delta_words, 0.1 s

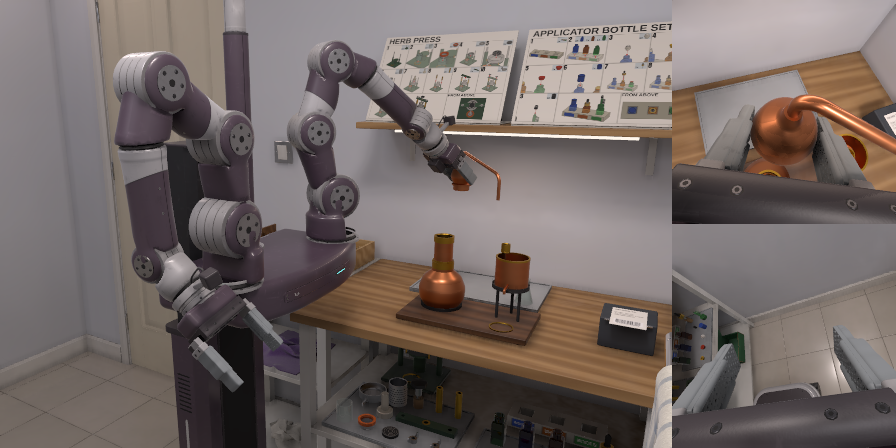R -129 406 791, 70 68 -23, -50 23 -84, 94. L 342 215 1479, 63 66 41, 54 1 -84, 58. Base. Camera 591, 0 23 97, 100 0 0

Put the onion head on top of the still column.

R right 0 tipaway 0 L left 14 down 2 near 18 ccw 9 close 10 B500500500
